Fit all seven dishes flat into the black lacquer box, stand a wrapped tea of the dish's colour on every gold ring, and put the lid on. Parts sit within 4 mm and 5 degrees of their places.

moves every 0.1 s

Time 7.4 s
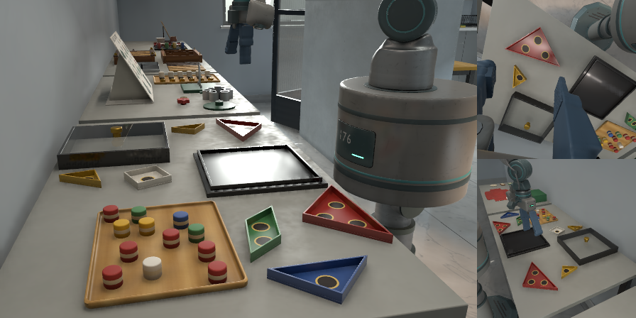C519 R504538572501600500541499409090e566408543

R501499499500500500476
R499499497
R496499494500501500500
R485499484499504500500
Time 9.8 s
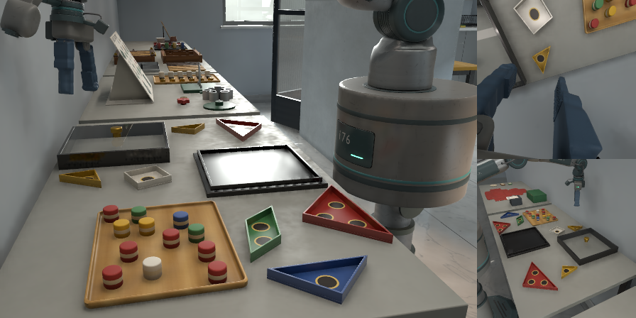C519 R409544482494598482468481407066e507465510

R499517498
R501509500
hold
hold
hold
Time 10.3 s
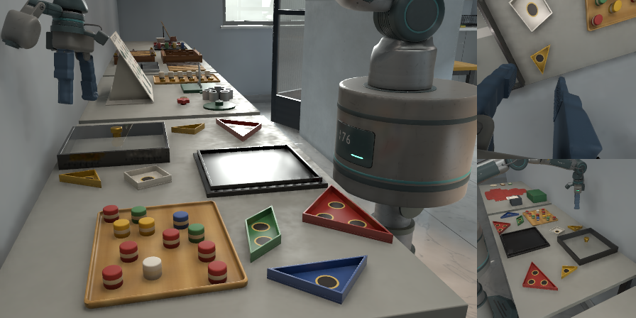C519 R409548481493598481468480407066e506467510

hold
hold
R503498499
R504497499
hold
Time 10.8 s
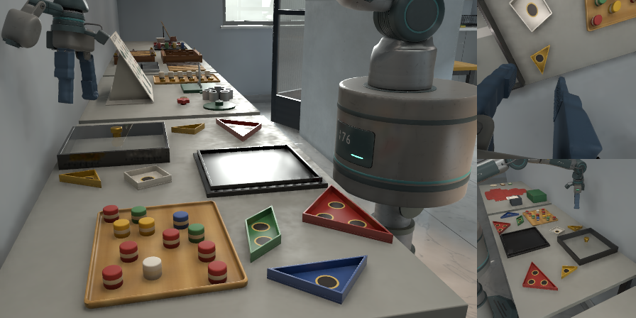C519 R409547481493598481468480407066e506466510

hold
hold
hold
R502502500e497511499
R502508500e497517499
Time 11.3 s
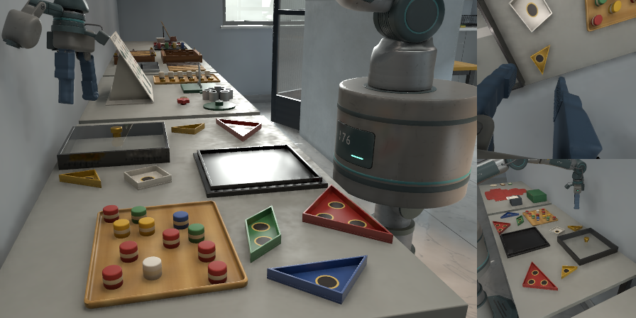C519 R409548481493598481468480407066e506467510

R502515500e497523499
R502520500e497527499
R502525500e497529499
R503523499e497528499
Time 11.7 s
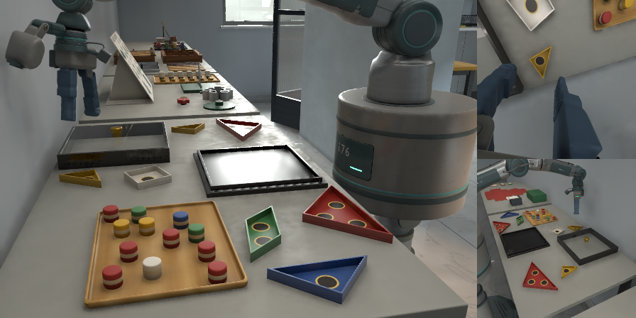C519 R409558481494598481468480407066e506475510

R502521499e498528499
R502519499e498528499
R502521500e498529499
R502521500e498529499
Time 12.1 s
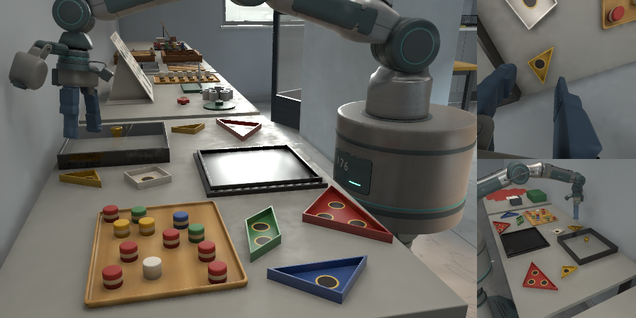C519 R409568481493598481468480407066e506484510

R502521500e498529499
R502520500e498529499
R502520500e498529499
R502520500e498529499
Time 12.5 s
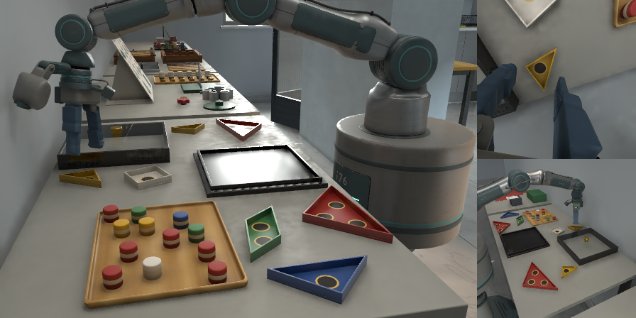C519 R409578481493598481468480407066e506494510

R502516499e498528499
R502510499e498523499
Re497513499
hold
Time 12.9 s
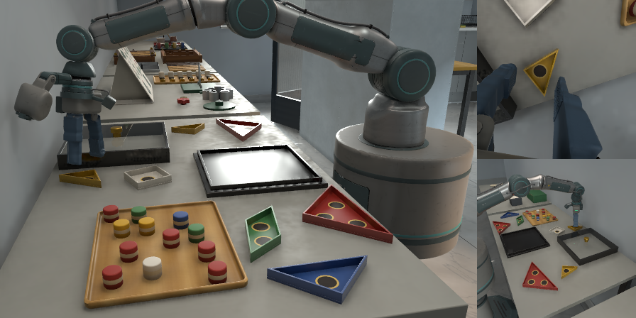C519 R409581481493598481468480407066e506501510

hold
R502501500
hold
R502500500
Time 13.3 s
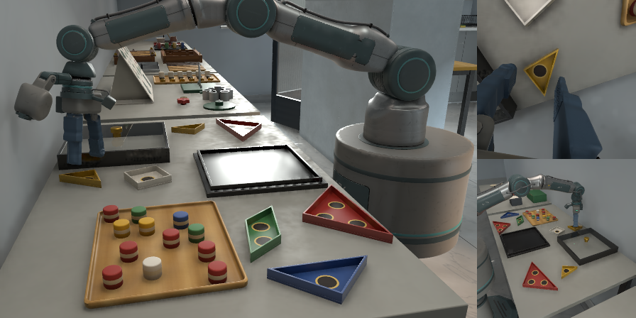C519 R409582481493598481468480407066e506500510

R503504500
R505510500
R505516500
R504517500
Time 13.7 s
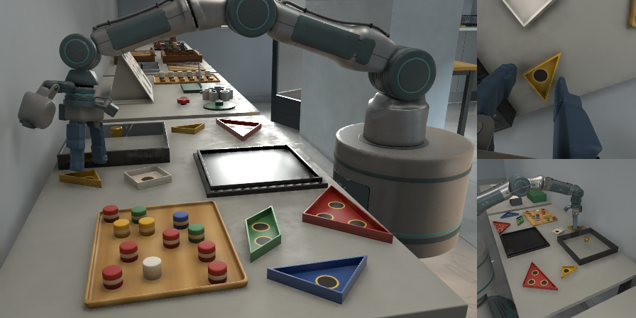C519 R411587482493598481468480407066e506500510

R503516500
R502511500
R501506500
R501502500
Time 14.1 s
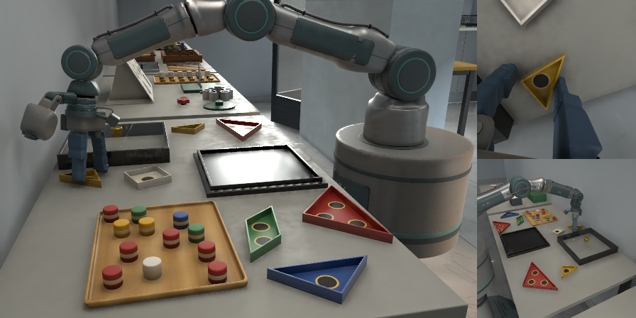C519 R411592482493598481468480407066e506502510

hold
hold
R502498499500500500487
hold
hold
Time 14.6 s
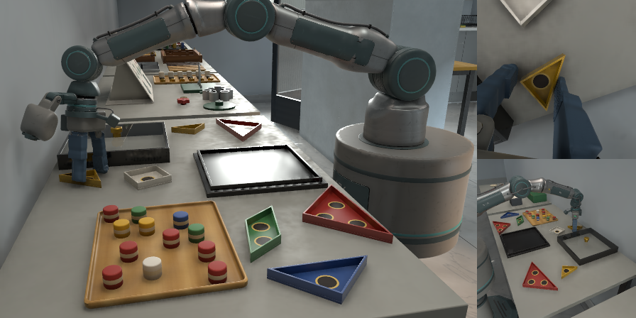C519 R411592482494598481468480407057e506502510

hold
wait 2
R501494500
R501487500
R502472500
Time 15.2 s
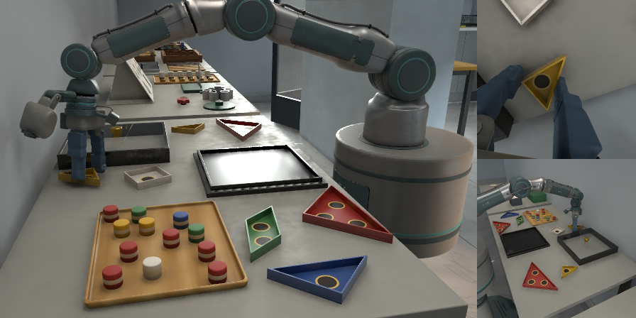C519 R411591482494598481468480407057e506502510

R502461500
R502456500
R502461500
R502474500
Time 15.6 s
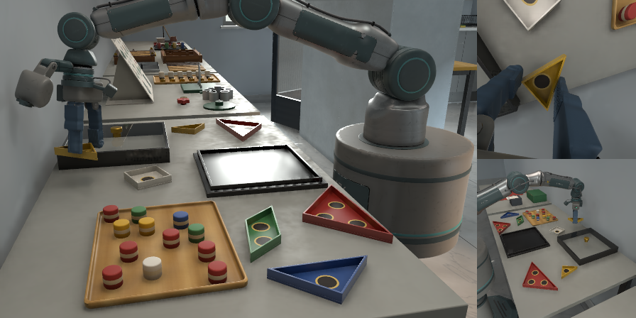C519 R411575482493598481468480407057e508496510

R502486499
hold
hold
R502498500
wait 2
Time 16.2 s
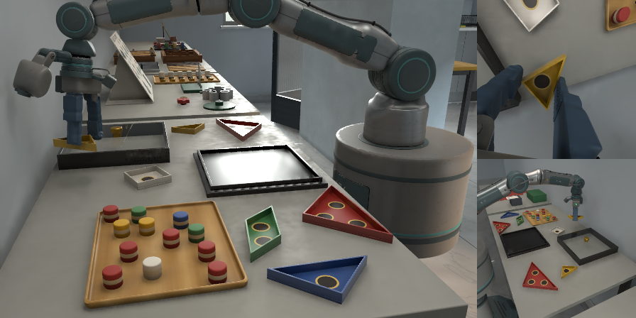C519 R411570482494598481468480407057e508495510

hold
B500501500
B500508500
B500521500
B499535500
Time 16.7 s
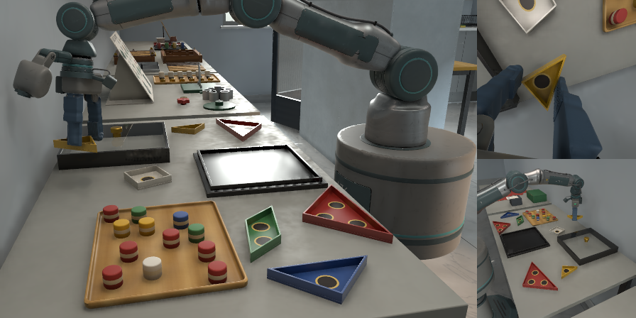C519 R412571479494598481468480407057e510495507

B499547501
B499556501
B499560501
B499560500
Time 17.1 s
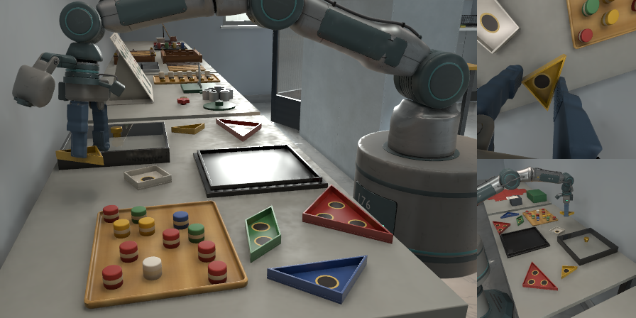C519 R422570457494598481468480407057e520495486

B499556500
B499547501
B499535501
B500521500
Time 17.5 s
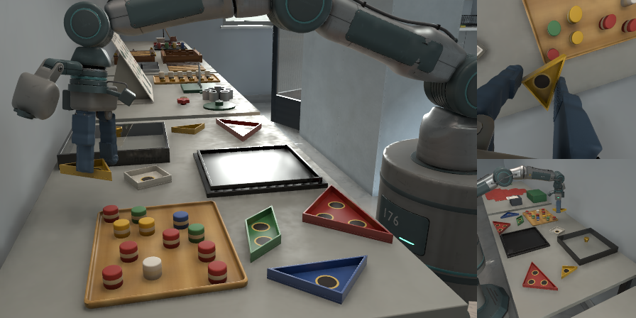C519 R431570438493598482468480407057e529495468

hold
hold
hold
hold
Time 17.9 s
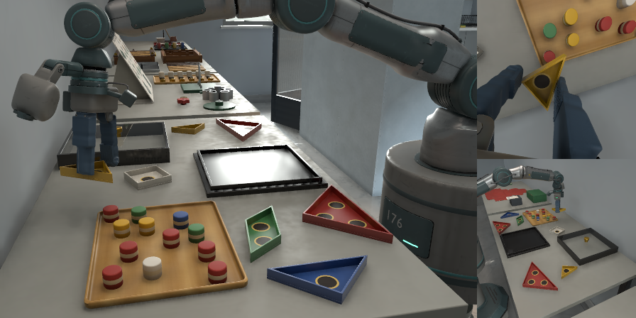C519 R431570437494598481468480407057e529495466

hold
R505498503500503500500
R510499510500507500500
R521498522500517500500
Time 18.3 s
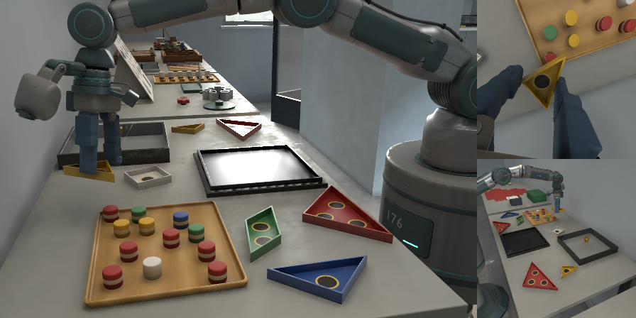C519 R433571439493598481464480409057e531492467

R532497534500526500500
R541497544500533500500
R545498549500536500500
R546500551501538499500
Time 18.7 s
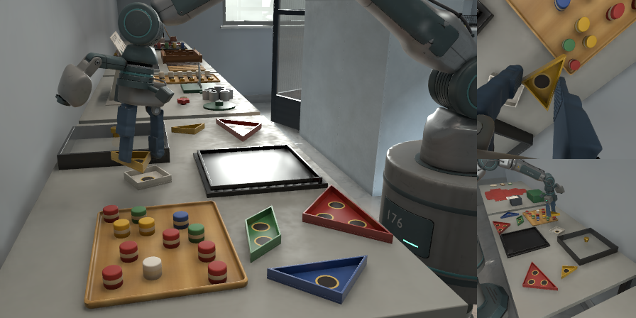C519 R446570454486598485432479430057e545469475

R547499551501538499500
R547499550501538499500
R548499551501539499500
R548500551501539499500
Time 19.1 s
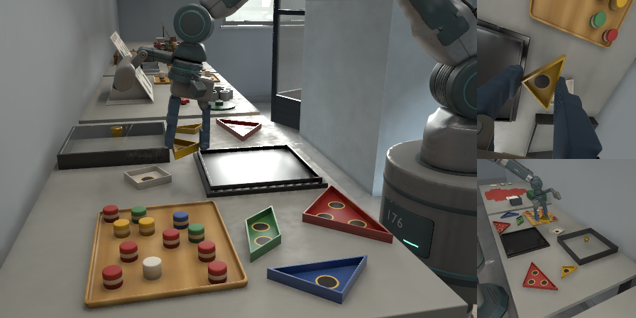C519 R467570479479598496403479485057e560454482

R547500551500538499500
R547499551500538498500
R548499552501539498500
R548499551501539498500
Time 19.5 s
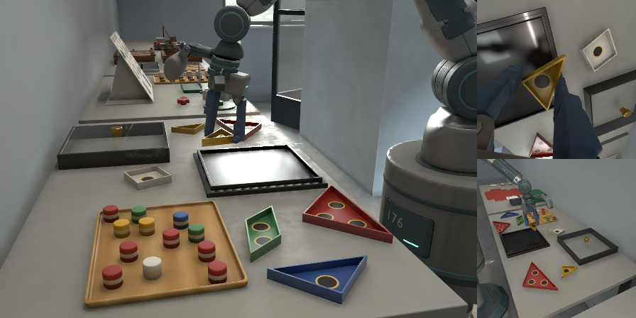C519 R486570501481598507411480540057e572447488

R548499551501539499500
R548499552501539499500
R548499551501538499500
R545501548501536498500
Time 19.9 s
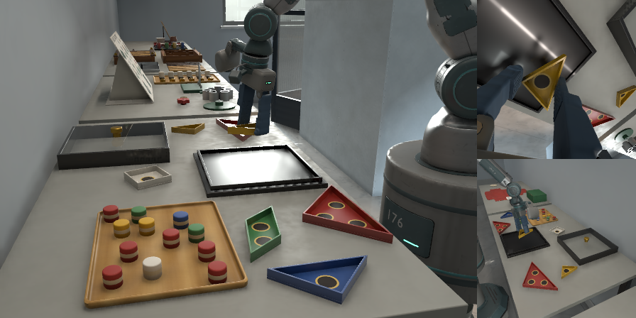C519 R506570523487598516447480582057e582443494

R541504543501533498500
R529513531501523498500
R517523517501513499500
R507523507
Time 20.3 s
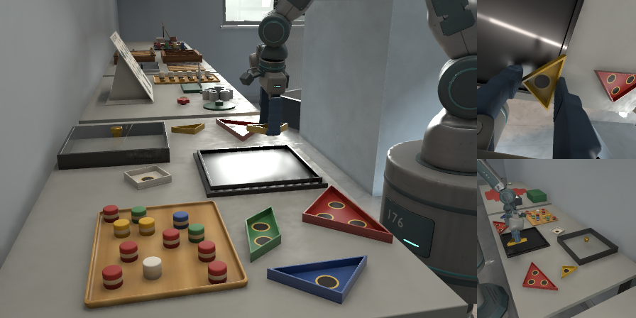C519 R518575536495598519477480595057e582444499

R503516501
R501506500500500500500
hold
R501499500
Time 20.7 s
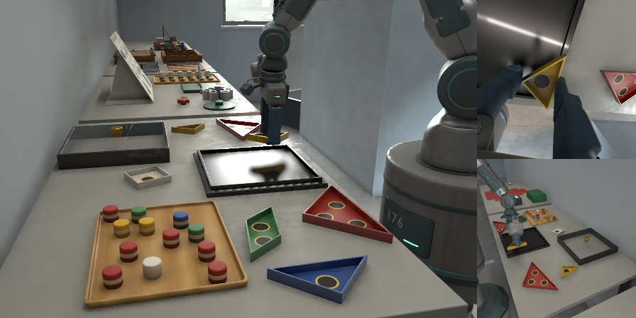C519 R519581537496598519480480596057e579445500

hold
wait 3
R500498499
hold
hold
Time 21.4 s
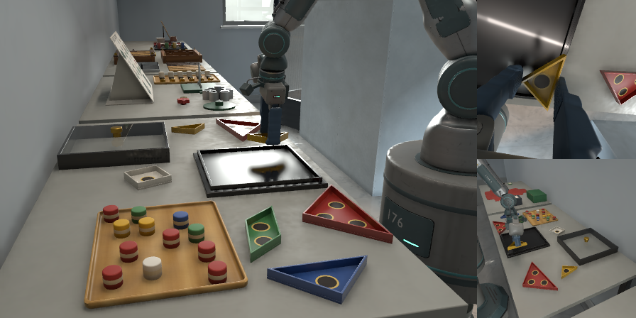C519 R519581537496598519480480596057e579445500

R501499500
hold
R500499500
R499501500
R498504500500499500500
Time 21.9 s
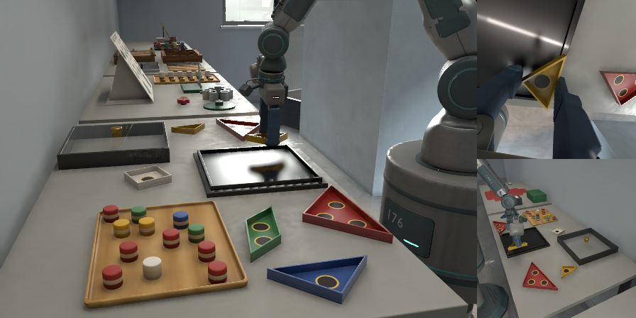C519 R518582537496598519479480596057e578446501

R499506500
R501508499
R502509499
R501510499
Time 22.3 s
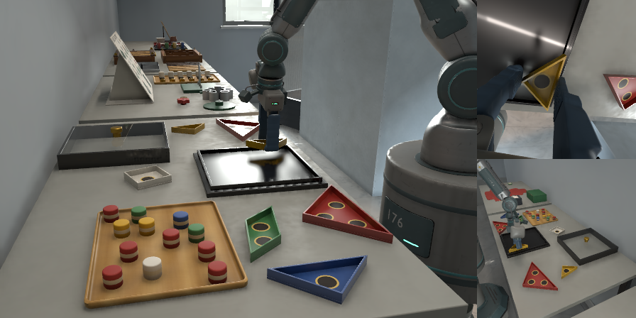C519 R518586537496598519479480596057e575447502

R501510500
R501508501
R501504502
R501501502
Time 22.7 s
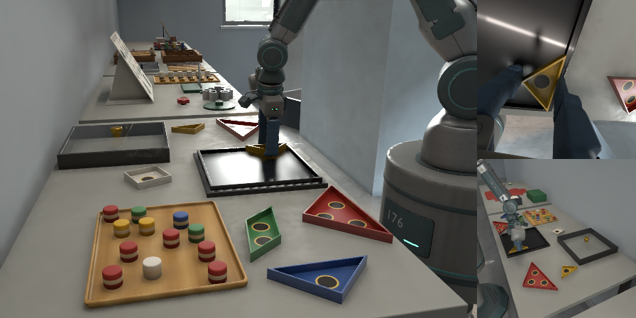C519 R518589538496598519479480596057e573449503

hold
hold
R502502502
R502502503501501500500
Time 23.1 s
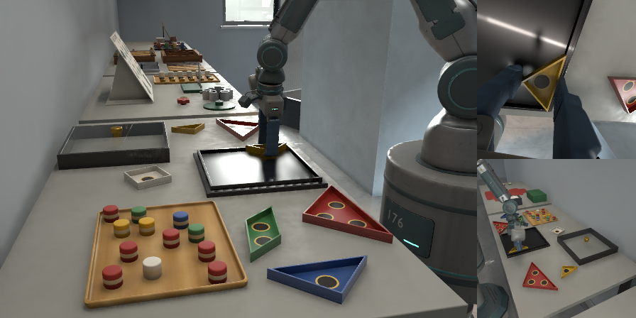C519 R518589538496598518479481596057e573449503

hold
R502502502501500500510
R502502502501500500505
hold
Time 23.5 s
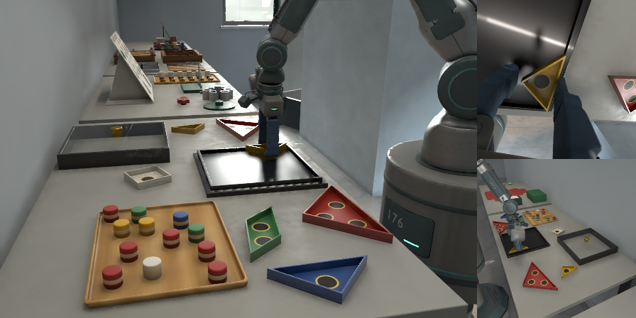C519 R518589538496598519480481596067e572449503

hold
hold
hold
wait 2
R501496501
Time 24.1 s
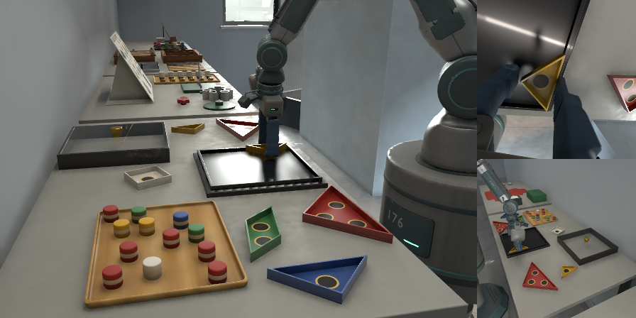C519 R518589538496598519480480596062e572449503

R500489503500499501500
R494478509
R487472516500498500500
R473479529500496500500
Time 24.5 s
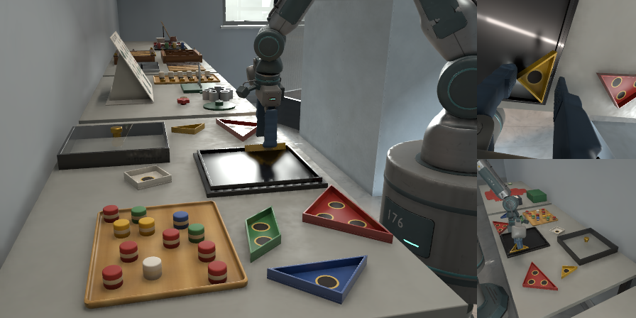C519 R515582542496598519478481596066e576448503

R462491540501496501500
R455500549502496501500
R454501550502495501500
R454500550502495501500
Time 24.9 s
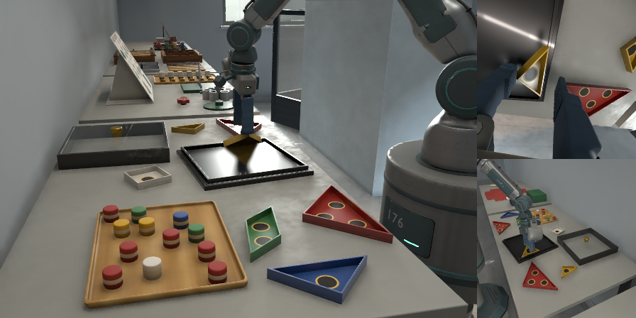C519 R498579559496599517471483594065e566456512

R455500549503495502500
R455501549503495502510
R454501551504496503500
R453502551504496503500
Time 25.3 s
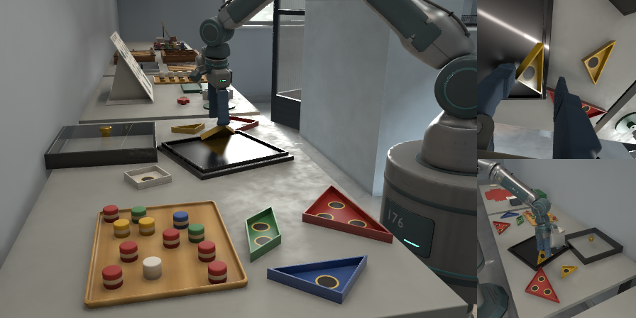C519 R479579578495599515463484591072e554472524

R455502548504495503494
R457502545504496503500
R466503538504497502500
R479500523503498503500
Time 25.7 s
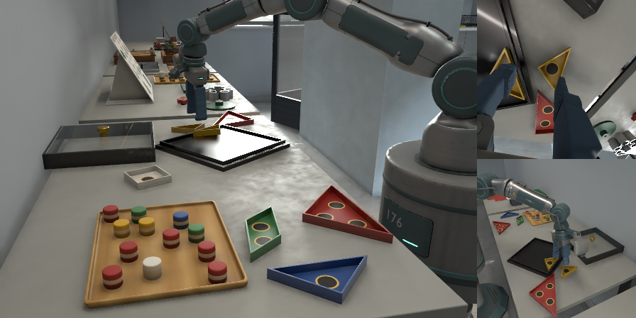C519 R463580594494599516457483589066e543495534

R490500511
R497503504
R500507501
hold
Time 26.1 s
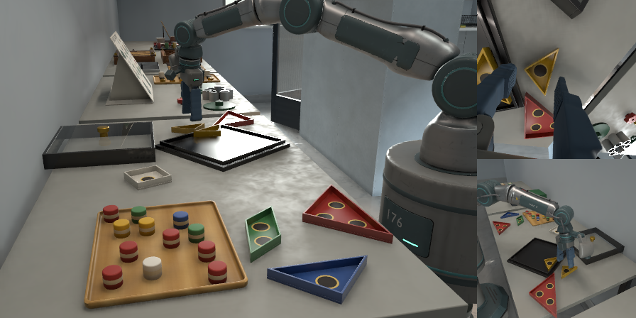C519 R458582599491598517457481588066e542501535

R501501499
hold
hold
R502503499
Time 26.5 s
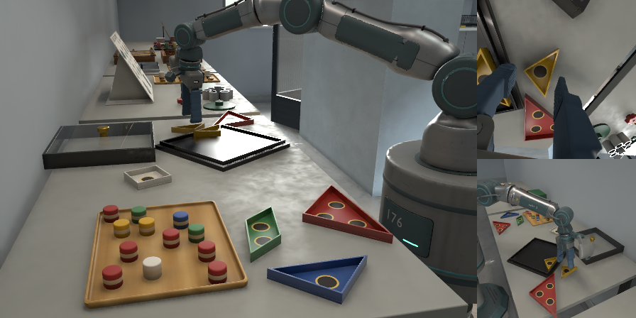C519 R458583599491598518457480588066e542501535

R502509499500499500500
R501513499
R501515499
R501512499
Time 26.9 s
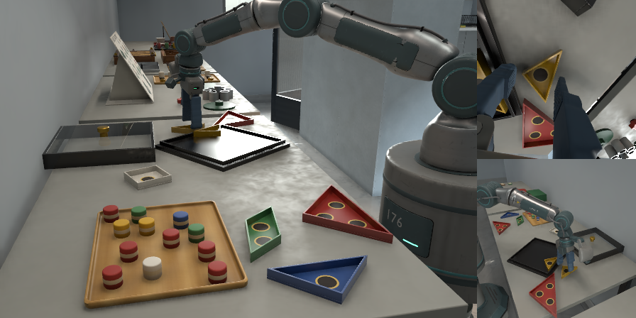C519 R458588599491598517456480588066e541503536

R502509499
R502505499
hold
R501499499
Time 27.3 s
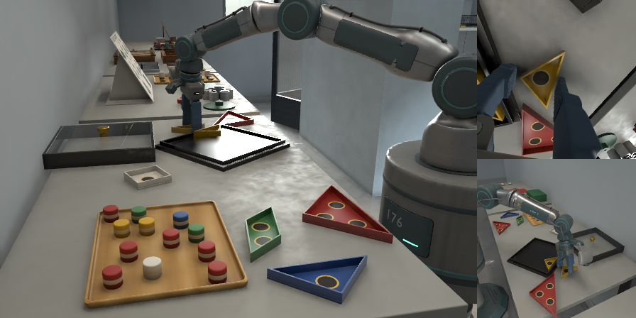C519 R458592599491598517456480588066e541504536

R501499499500500500487
hold
hold
hold
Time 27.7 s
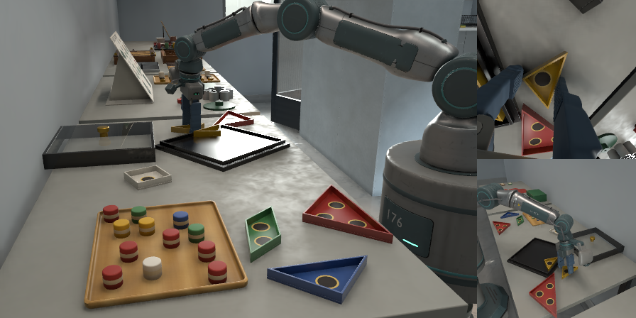C519 R458592599491598517456480588057e541504536

hold
R502498499500500500496
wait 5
R502497499
hold
hold
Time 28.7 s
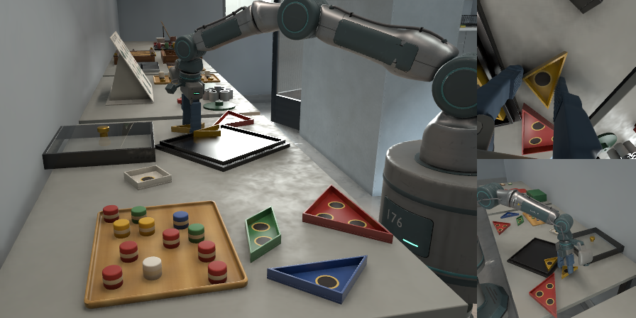C519 R458591599491598517456481588057e541504536

hold
R502493499
R502485499
R502471499
R503461496500499500500
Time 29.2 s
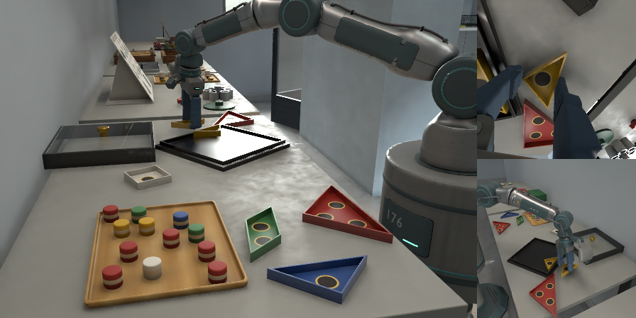C519 R458586598491598517456481588057e542501535

R506464486500495500500
R511477473500490500500
R516489458500484500500
R520495446500480500500
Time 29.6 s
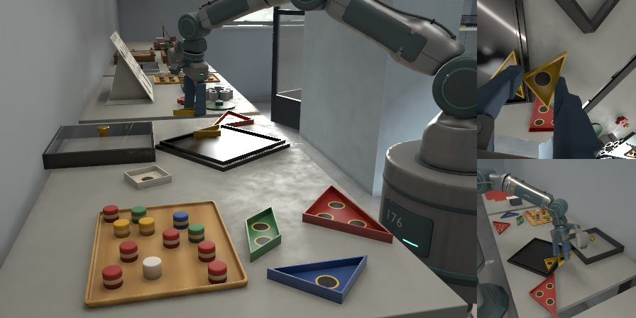C519 R462576588488598516444480580057e547484529

R523498440500478500500
R524498438499476499500
R524499438499476499500
R524499438499476499500
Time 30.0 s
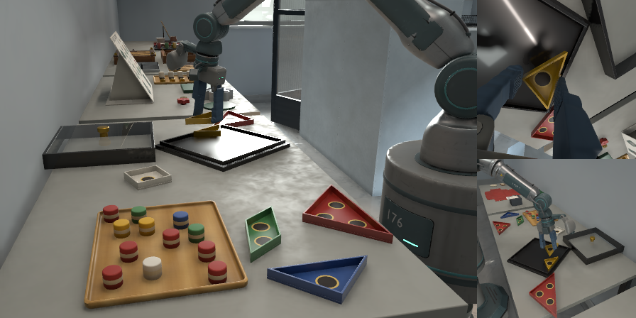C519 R472575563483598512420479556057e557465516

R524499437499476499500
R524499437499476499500
R524499438499476499500
R523499438499476499500
